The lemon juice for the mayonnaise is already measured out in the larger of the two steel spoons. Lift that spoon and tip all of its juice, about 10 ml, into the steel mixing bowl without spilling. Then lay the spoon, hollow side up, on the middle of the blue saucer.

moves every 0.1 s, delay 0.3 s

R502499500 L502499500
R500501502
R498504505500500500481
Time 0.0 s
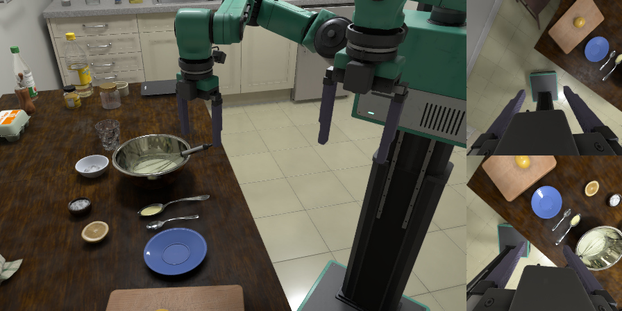C533 R484599424501600500420501559080e512541493 L546571368500600500419500559080e618523349

R493514512500503500500
R487526521500508500460
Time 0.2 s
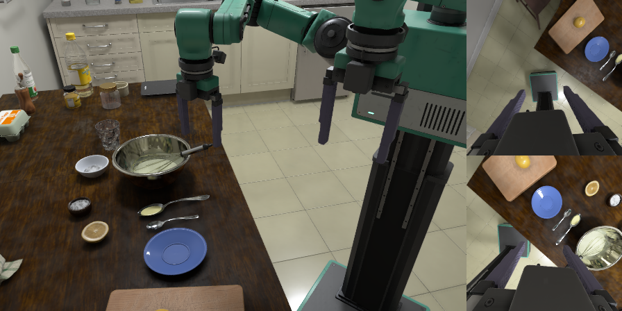C533 R484600424501600500420501559080e512541493 L547571368500600500419500559080e618523349

R482536527500513501460
R480542530500518501460
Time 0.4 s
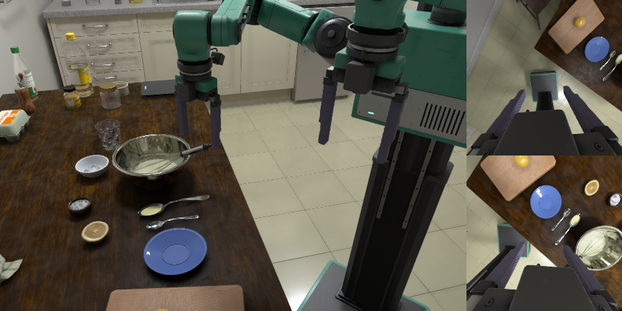C533 R482601426501600500420501560080e513541494 L547571368500600500419500559080e618523349

R480547529500520501472
R481549526500520501500
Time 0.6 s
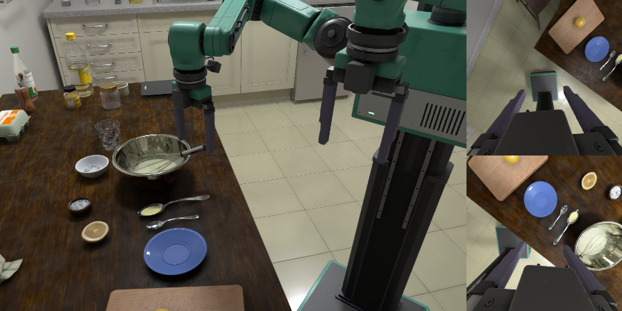C533 R479608431501600500425501566065e515538495 L547571368500600500419500559080e618523349

R484552523500518501500
R487553520500515501500
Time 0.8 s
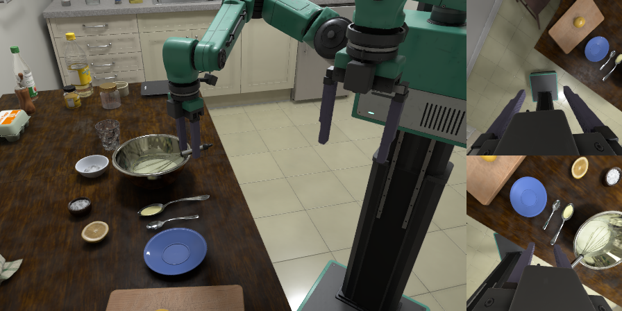C533 R474618437501600500435501576040e516536495 L547571368500600500419500559080e618523349

R491552515500509501500
R494549510500504501500
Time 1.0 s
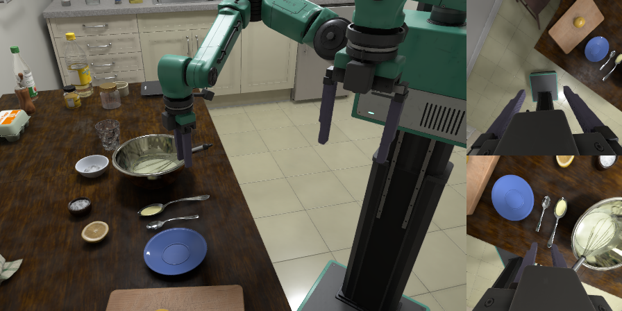C533 R470629443501600500447501585022e515538495 L547571368500600500419500559080e618523349

R497541506
R499530502
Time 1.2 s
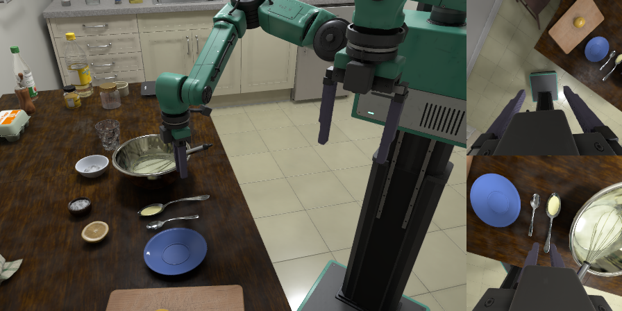C533 R467641447501600500455500589022e512542494 L546571368500600500419500559080e618523349

R501518500
R502509500
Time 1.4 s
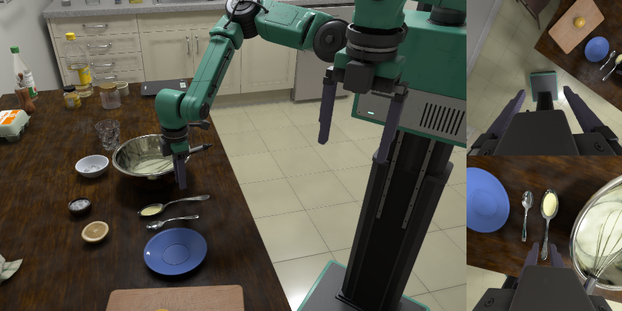C533 R465652449501600500457500590022e510547492 L546571368500600500419500559080e618523349

R501503500
hold
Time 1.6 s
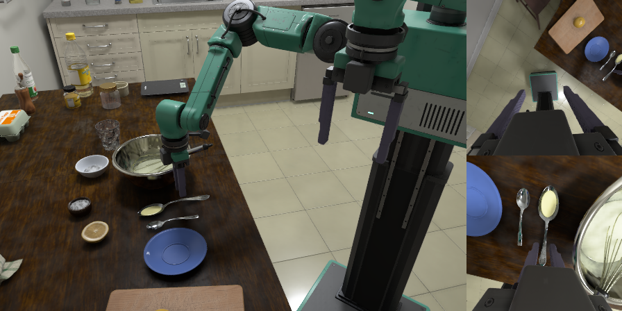C533 R465658449501600500457500590022e509552491 L546571368500600500419500559080e618523349

R501499500
hold
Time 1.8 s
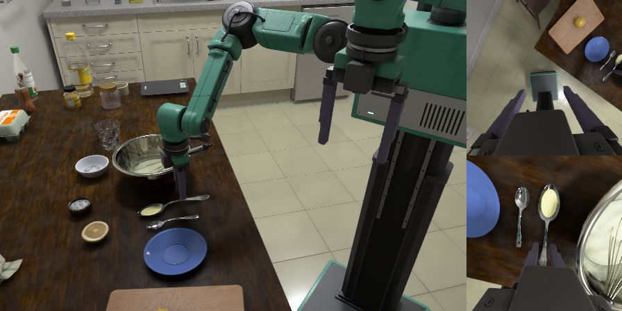C533 R465659449500600500457500590022e508554491 L547571368500600500419500559080e618523349

hold
hold
R502498500
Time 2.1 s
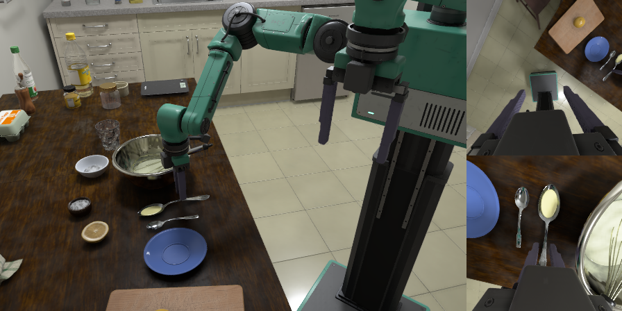C533 R465659449500600500457500590022e508554490 L547571368500600500419500559080e618523349

R503498500
hold
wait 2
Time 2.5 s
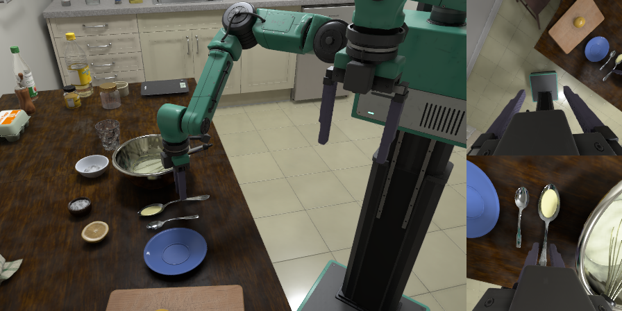C533 R465659449500600500457500590022e508554490 L547571368500600500419500559080e618523349

R500503501
R500508501
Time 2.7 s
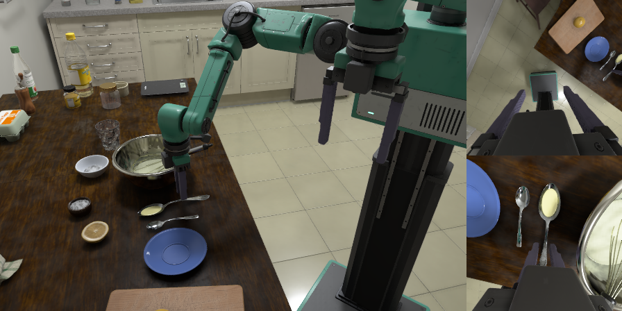C533 R465659449500600500457500590022e509554491 L547571368500600500419500559080e618523349

R500511501
R500512501500501501500
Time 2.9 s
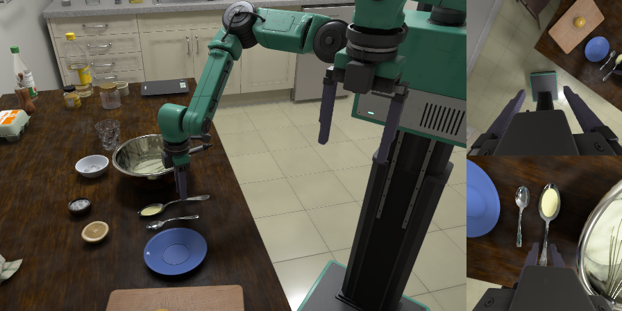C533 R465659449500600500457500590022e509554491 L547571368500600500419500559080e618523349

R501510500
R501506500
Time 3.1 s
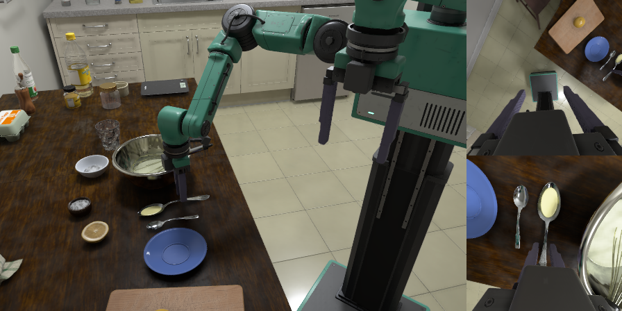C533 R465662450500600500457500590022e508555490 L547571368500600500419500559080e618523349

hold
R501500501
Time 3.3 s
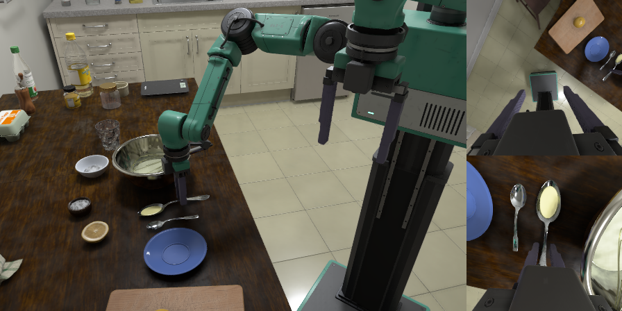C533 R465665450500600500458500591022e508557490 L546571368500600500419500559080e618523349

hold
hold
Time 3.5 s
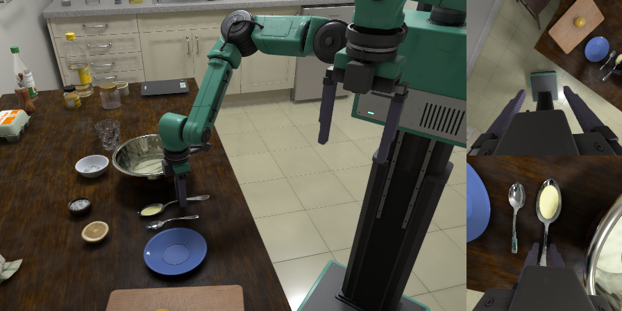C533 R465666450500600500458500591022e508558489 L547571368500600500419500559080e618523349

R501499500500500500495
hold
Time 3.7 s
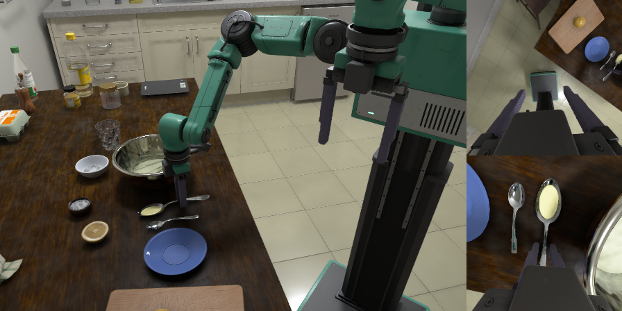C533 R465666450500600500458500591022e508559489 L547571368500600500419500559080e618523349

hold
R501498500500500500495
hold
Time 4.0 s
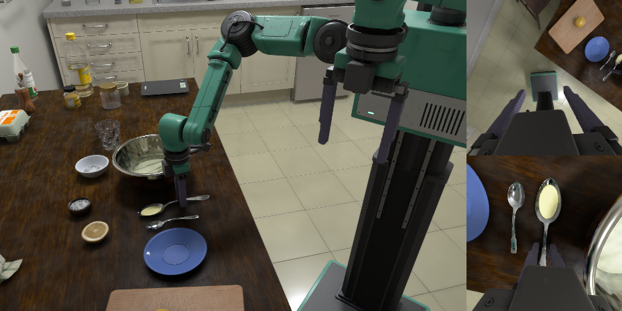C533 R465666450500600500458500591022e508559489 L547571368500600500419500559080e618523349

R501499500500500500496
hold
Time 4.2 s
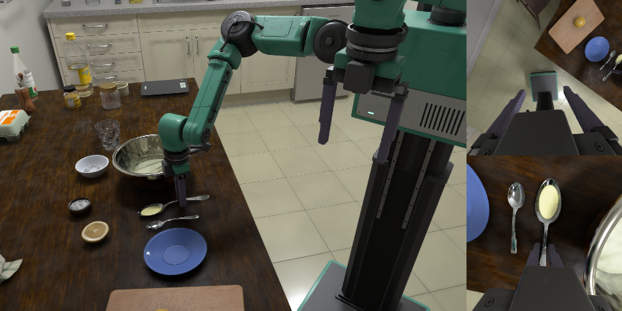C533 R465666450500600500458500591013e508559489 L547571368500600500419500559080e618523349

R502499500500500500497
hold
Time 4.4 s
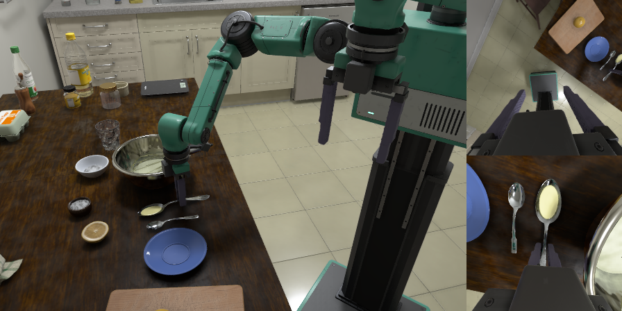C533 R465666450500600500458500591009e508559489 L547571368500600500419500559080e618523349

hold
R501497500
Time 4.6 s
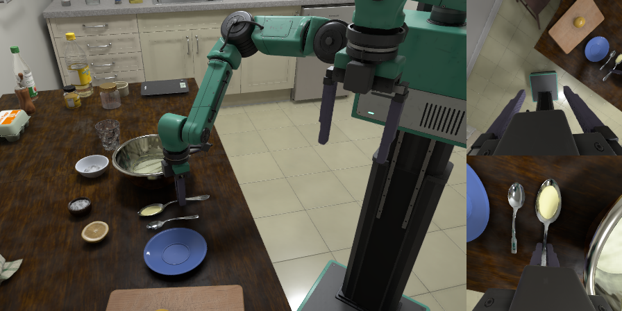C533 R465666450500600500458500591008e508559489 L547571368500600500419500559080e618523349

R501490500
R502479499500502501500
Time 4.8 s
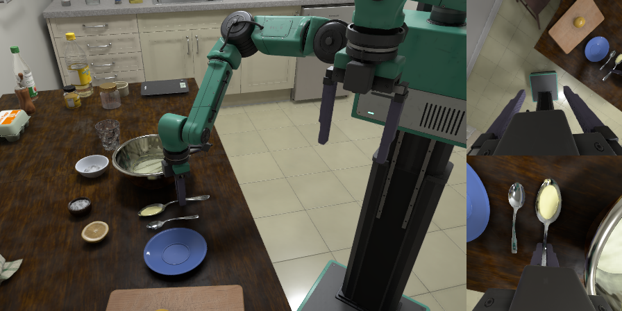C533 R465666450500600500458500591007e508559489 L547571368500600500419500559080e618523349

R503459496499507501500
R505441492498512500500
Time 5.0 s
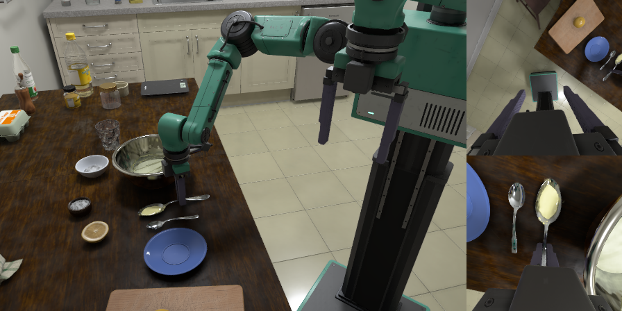C533 R465665450500600500458500591007e508559489 L547571368500600500419500559080e618523349

R506438489496517499500
R506446489495523498500
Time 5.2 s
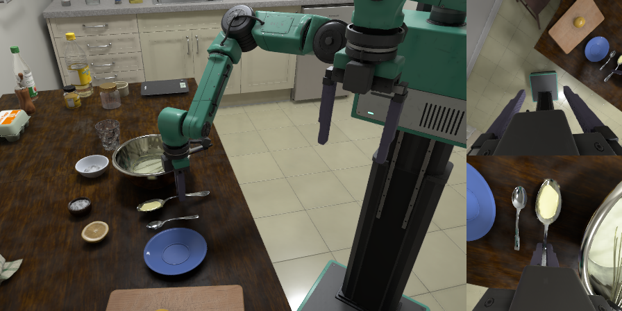C533 R465660449499600500460500592007e508555490 L546571368500600500419500559080e618523349

R504466496497528498500
R501485505500531498500
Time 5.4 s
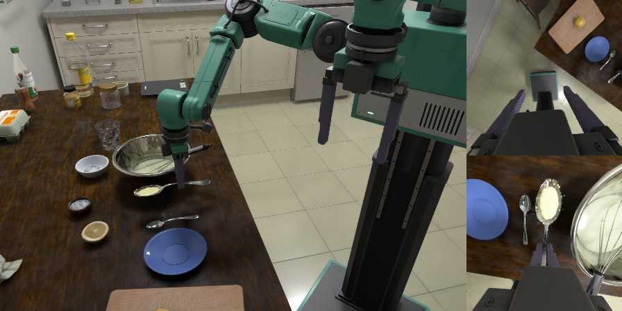C533 R466646447499600498470502595007e510547492 L547571368500600500419500559080e618523349

R497495515502532499500
R495498526505532499500
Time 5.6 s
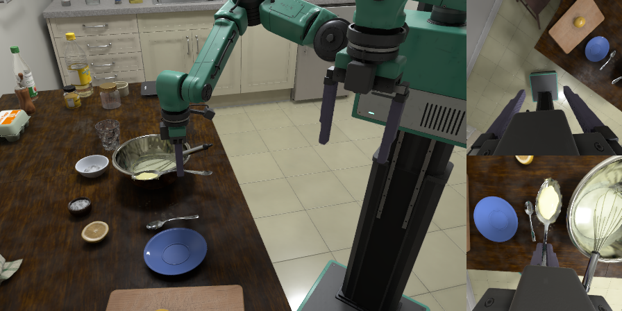C533 R467636445499600495488505599007e513540494 L547571368500600500419500559080e618523349

R494500533506529500500
R493501536506525501500
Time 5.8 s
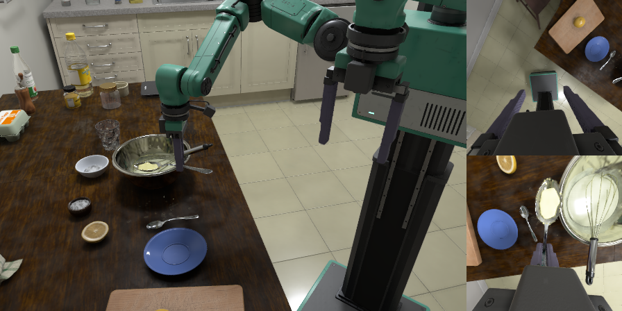C533 R466634447500600496512504599007e514538494 L547571368500600500419500559080e618523349

R493500533502520501500
R495498526497514501500
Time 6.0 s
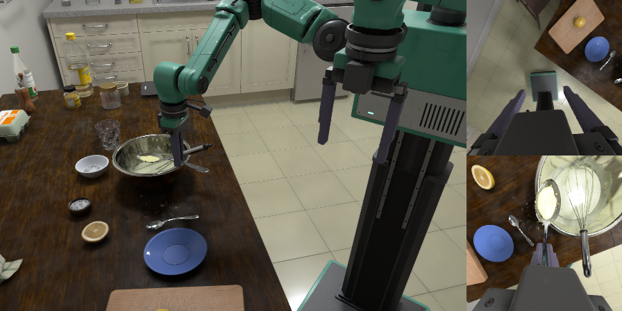C533 R465634453500600500535500594007e515536494 L546571368500600500419500559080e618523349

R497495517490508502500
R499493508484504504500
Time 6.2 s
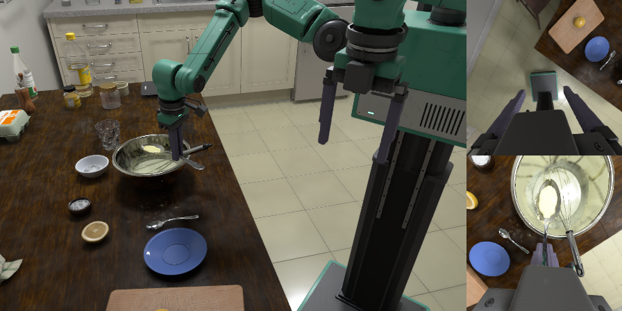C533 R463635461500600504551497586007e516535494 L547571368500600500419500559080e618523349

R501492504480501505500
R502491502478500506500
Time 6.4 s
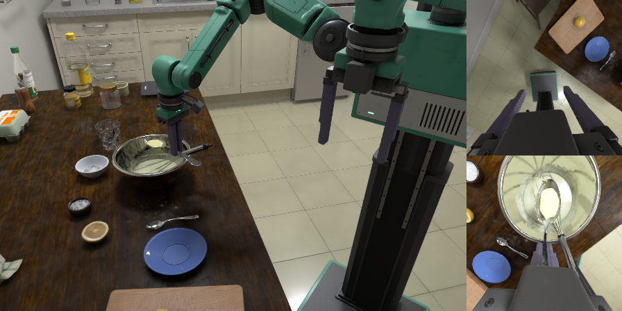C533 R462634466499600499559501581007e517533495 L546571368500600500419500559080e618523349

R502492502478500506500
R502493503478500506500
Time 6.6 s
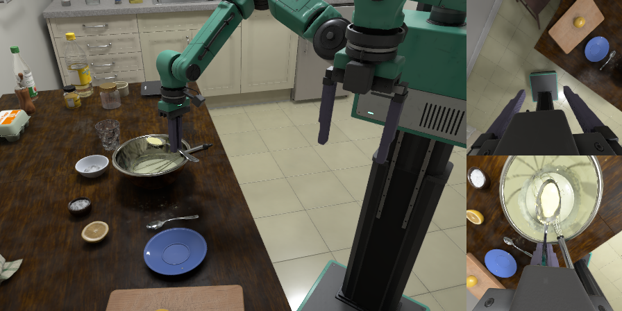C533 R461633467496599486561514578007e520531498 L546571368500600500419500559080e618523349

R502493505478500506500
R503492505478499506500e520529521
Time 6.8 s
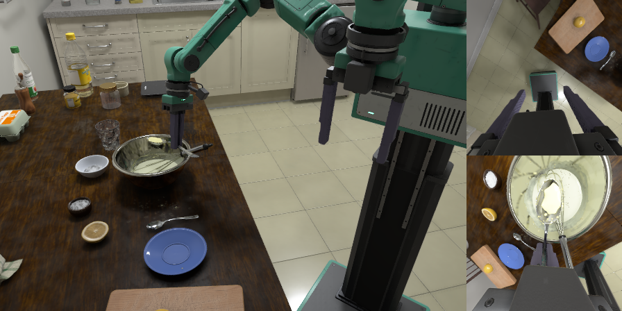C533 R461631468491595469560530574007e525531502 L547571368500600500419500559080e618523349

R503492506478499507500e521537520
R503494506478500507500e522545517
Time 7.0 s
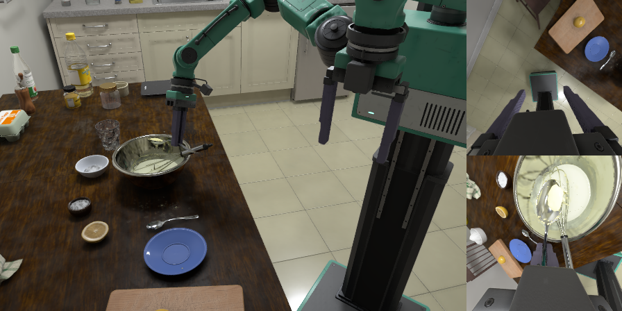C533 R461630469487588454558545568007e529534506 L547571368500600500419500559080e618523349

R503495507478500506500e520549512
R503495507478499506500e515546505
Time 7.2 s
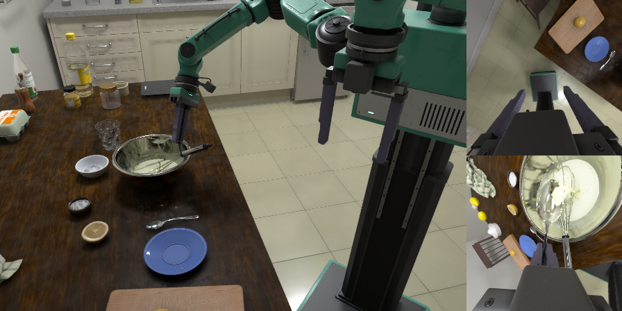C533 R462629470483578440555558559007e534540511 L546571368500600500419500559080e618523349

R503496507480499506500e510544499
R503497506482500505500e505539495 L501500500
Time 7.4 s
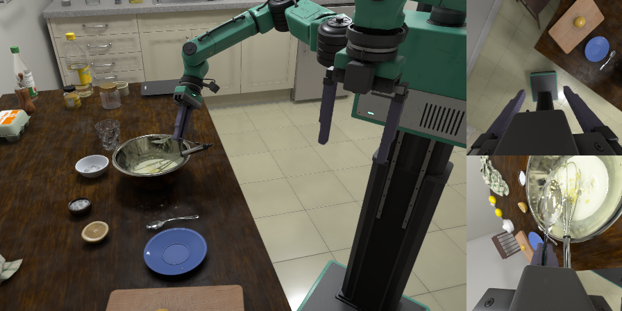C533 R462628471479566428552570549007e539549515 L547571368500600500419500559080e618523349

R503498504488500503500
R502498502494500502500
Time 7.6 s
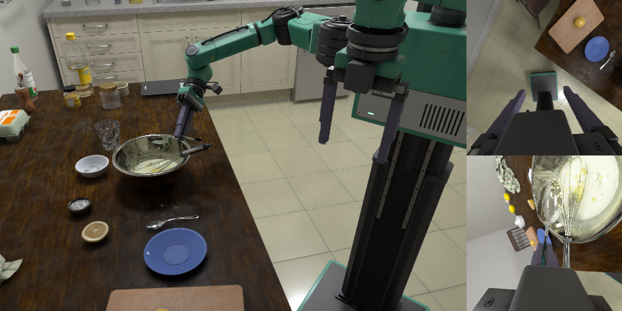C533 R463627473477552418549579537007e542560516 L547571368500600500419500559080e618523349

hold
hold
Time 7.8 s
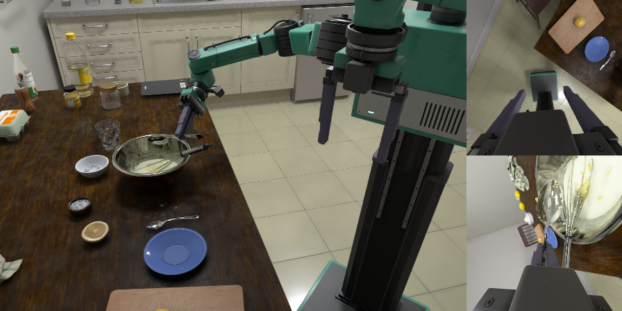C533 R463627474475541412546585526007e544568515 L546571368500600500419500559080e618523349

R501499501500500500500
hold
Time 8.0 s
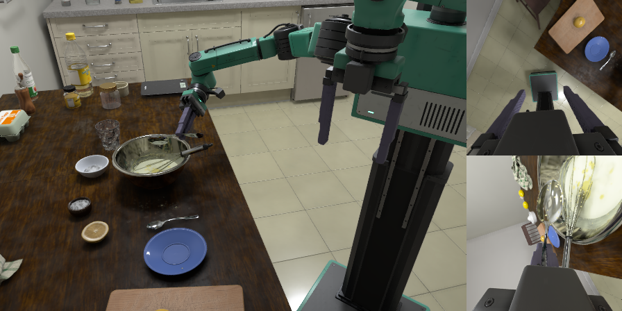C533 R463627475475538411545586524007e544571514 L546572368500600500419500559080e618523349

hold
R501499499502500500500
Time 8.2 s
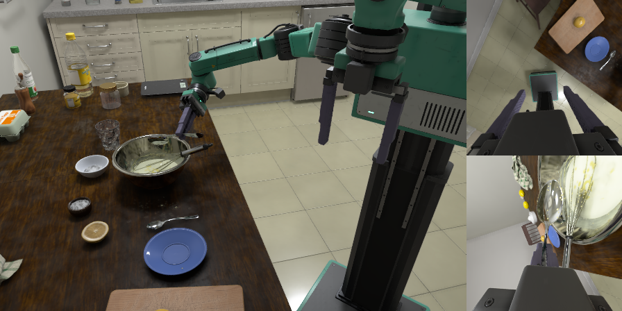C533 R463627475475538411545586524007e544571514 L547572368500600500419500559080e618523349

R501499498505500499500
R501500497511500497500
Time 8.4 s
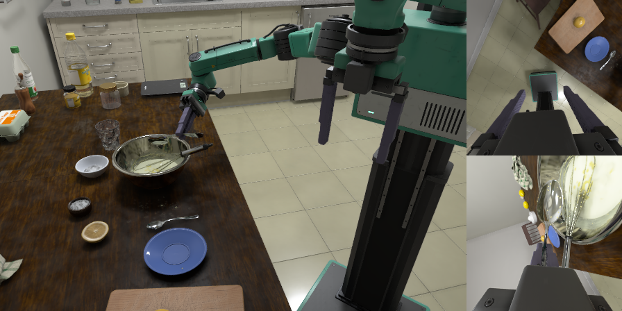C533 R463627475475537411545586523007e543571514 L547572368500600500419500559080e618523349

R501500496517500495500
R500500496522500494500
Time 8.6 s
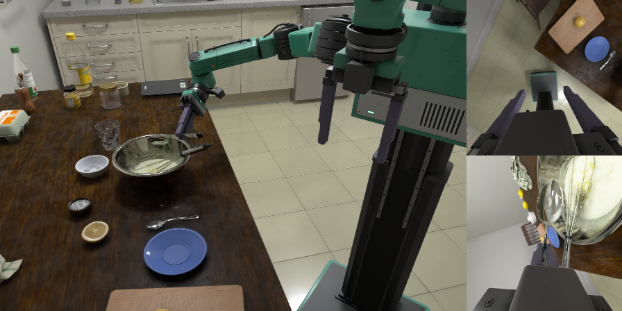C533 R463627475475540412546585525007e543571514 L546572368500600500419500559080e618523349

R500500495524500494500
R500500494524500494500
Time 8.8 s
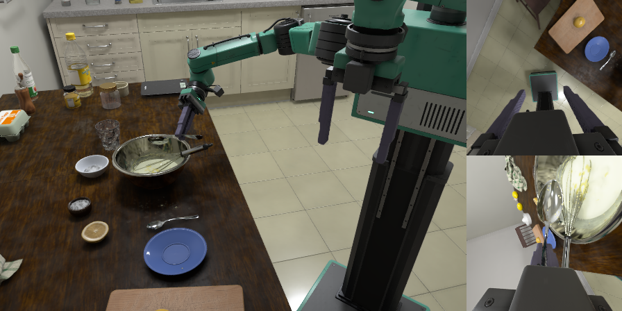C533 R463627474477549416548581534007e544567515 L546571368500600500419500559080e618523349

R500500493525500494500
R501500490525499493500
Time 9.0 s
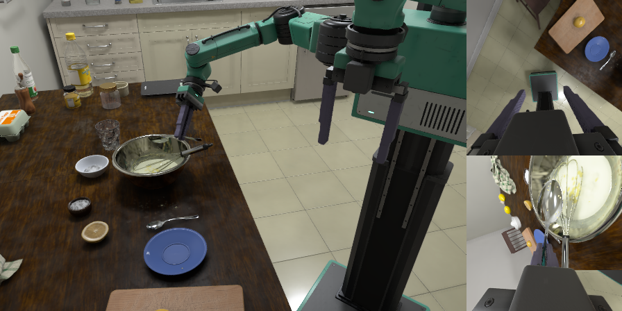C533 R463628473480564426552571547007e543560516 L547572368500600500419500559080e618523349

R503500487524498493500
R504501482524497494500
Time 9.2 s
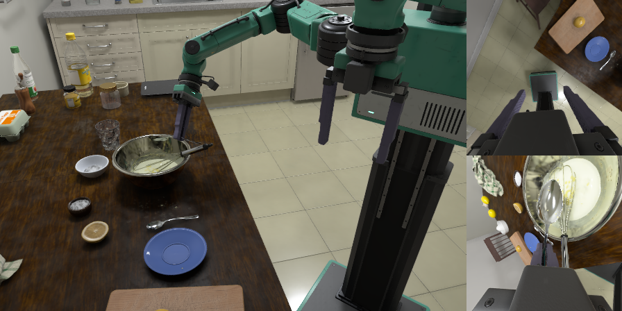C533 R462628472483578439555559559007e541551516 L547572368500600500419500559080e618523349

R504502477524496495500
R505503469524495496500
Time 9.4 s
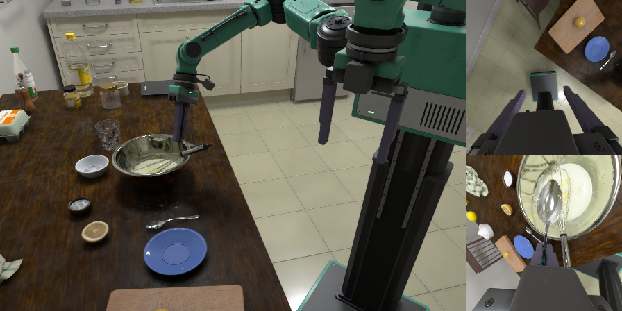C533 R463628469488588455557543570007e536543513 L547572368500600500419500559080e618523349

R506504462522494497500
R507503453515492498500
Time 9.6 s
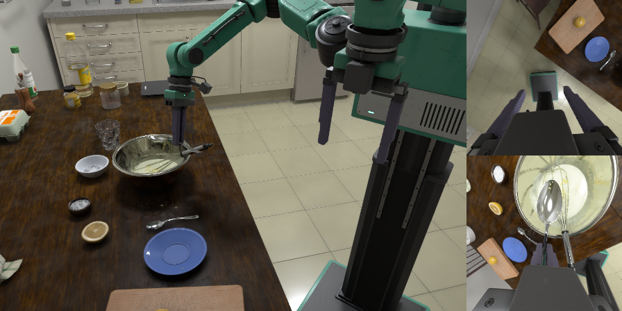C533 R463628465494596472556527578007e531539509 L547572368500600500419500559080e618523349

R508502446508490499500
R508506444503489500500
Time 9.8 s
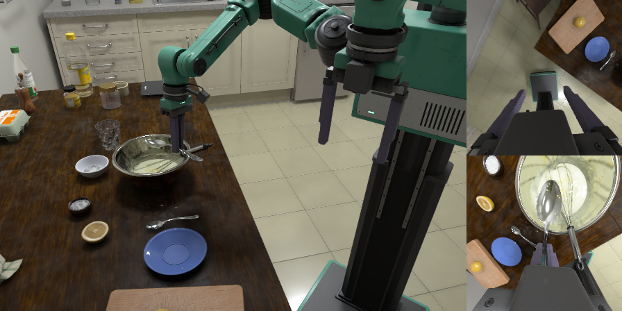C533 R464629457498599489553510584007e524538504 L547571368500600500419500559080e618523349

R508513445500489501500
R508521447499489501500
